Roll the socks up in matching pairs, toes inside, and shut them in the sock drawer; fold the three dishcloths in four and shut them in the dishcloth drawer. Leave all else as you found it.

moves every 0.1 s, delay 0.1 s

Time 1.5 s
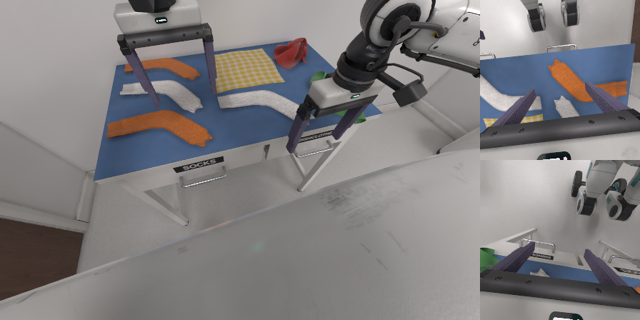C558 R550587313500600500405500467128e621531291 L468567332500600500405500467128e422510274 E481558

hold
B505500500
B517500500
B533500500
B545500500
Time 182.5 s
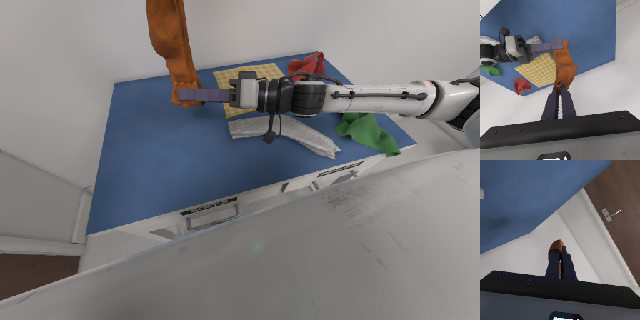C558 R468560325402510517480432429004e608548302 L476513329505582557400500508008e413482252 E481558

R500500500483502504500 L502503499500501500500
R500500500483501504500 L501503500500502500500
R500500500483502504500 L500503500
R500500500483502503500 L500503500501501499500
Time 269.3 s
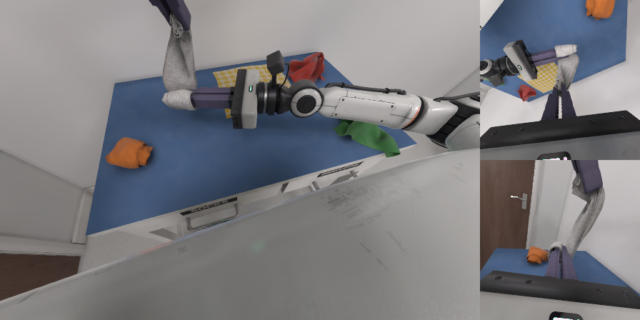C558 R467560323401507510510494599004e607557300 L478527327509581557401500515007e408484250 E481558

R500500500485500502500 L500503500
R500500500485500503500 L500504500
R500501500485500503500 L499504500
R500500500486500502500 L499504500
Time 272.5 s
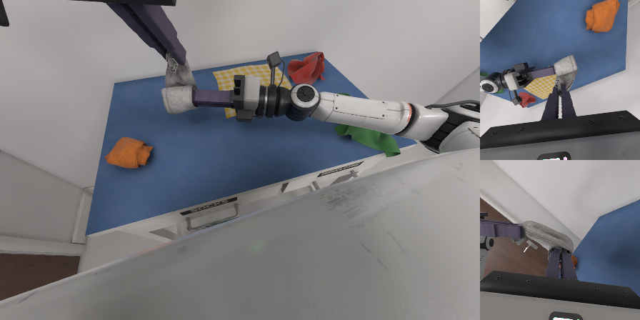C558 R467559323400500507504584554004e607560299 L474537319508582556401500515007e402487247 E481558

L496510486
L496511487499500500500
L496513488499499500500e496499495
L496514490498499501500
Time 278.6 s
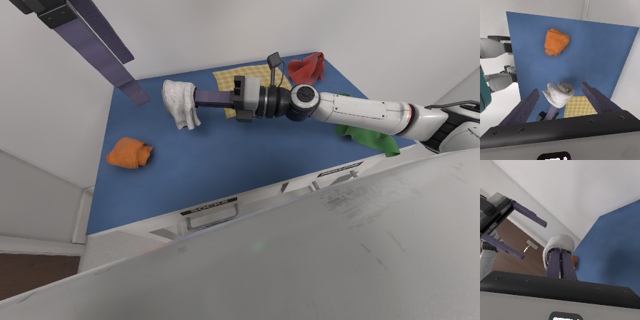C558 R467560323400500508504584554004e607560299 L455544314512598517455491589113e396497250 E481558

L505503507496516505500
L506504507497516505500
L507504507497515505503
L508504508497514504500
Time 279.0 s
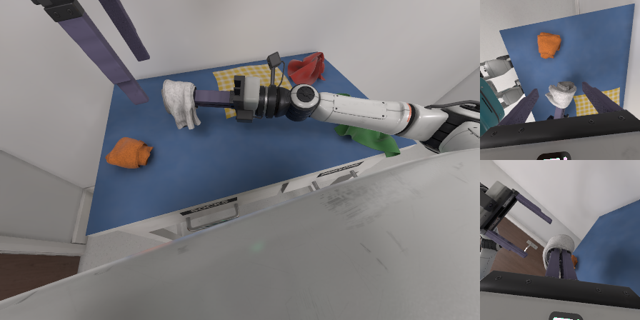C558 R467560323400500508504584554004e607560299 L457545318508599508479494598116e403498257 E481558

L508505508497514504500
L507505507497513504500e518499510
L506504505498511504504
L505502504499509503500
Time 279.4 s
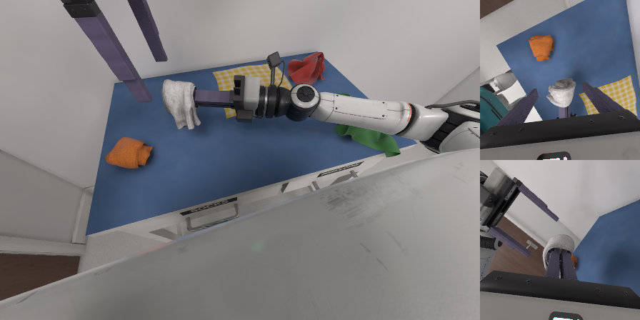C558 R467559323400500508504584554004e607560299 L460547321503600502500498600120e411498263 E481558

L504502504499507502500
L502501502499503501500
hold
L500500500500500500500
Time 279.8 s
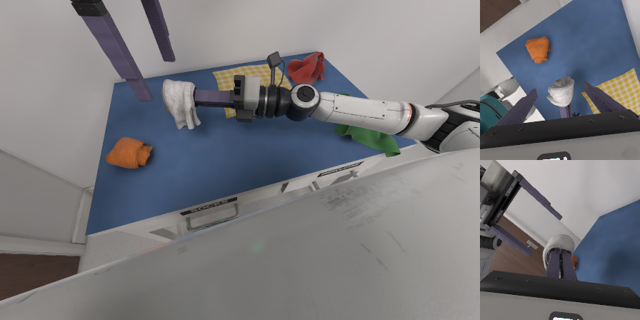C558 R467559323400500508504584554004e607560299 L462547322500600500508500600120e415499266 E481558

hold
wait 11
L500506501500500500496
L500513501
L499518501500500500496
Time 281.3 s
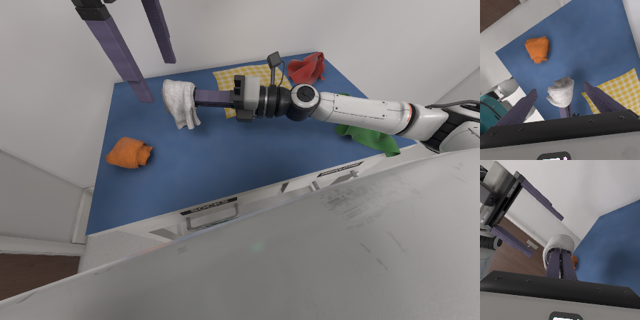C558 R467559323400500508504584554004e607560299 L462549322500600500508500600120e415499266 E481558

L499520501500500500496
L500520502
L500518501500500500496
L500516500e497504500
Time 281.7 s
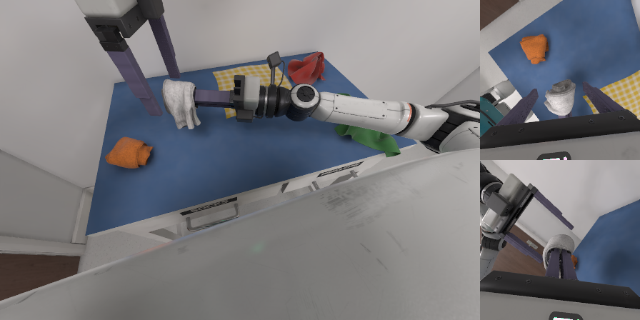C558 R467559323400500508504584554004e607560299 L462558323500600500508500600113e413503267 E481558

L500515500500500500496
L500514500
L500513500500500500496
L500510500
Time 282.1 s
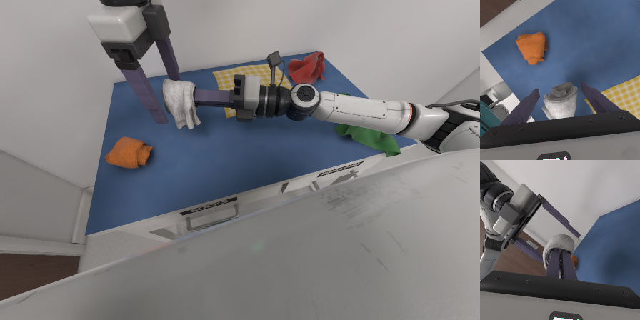C558 R467559323400500508504584554004e607560299 L462564323500600500508500600108e412506267 E481558

L500506500500500500496
L500503500
L500501500500500500496
hold
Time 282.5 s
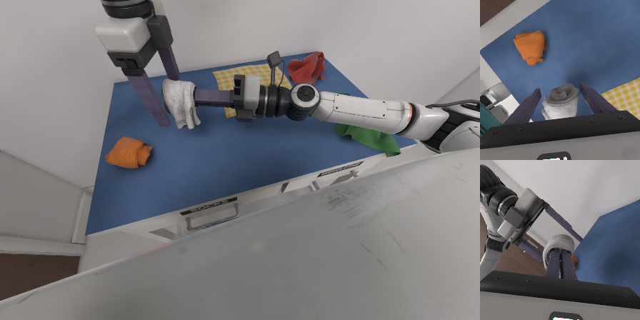C558 R467559323400500508504584554004e607560299 L462567323500600500508500600100e411507268 E481558

L500500500500500500496
hold
L500500500500500500496
hold
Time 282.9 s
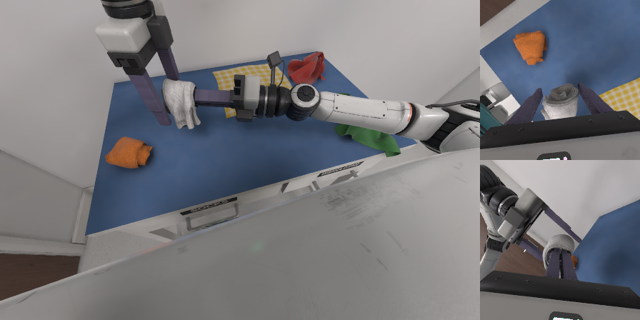C558 R467559323400500508504584554004e607560299 L462567323500600500508500600088e411507268 E481558

L500500500500500500496
hold
L500500500500500500496
hold
